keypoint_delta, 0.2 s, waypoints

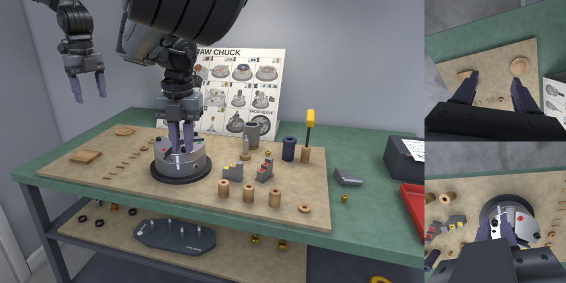R -75 281 568, 0 100 0, -98 0 20, 21. L -368 222 802, 0 100 0, 69 0 73, 62. Base. Camera 382, -1 43 90, 100 2 0

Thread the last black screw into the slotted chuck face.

R500499500507500504493500496 L500500500
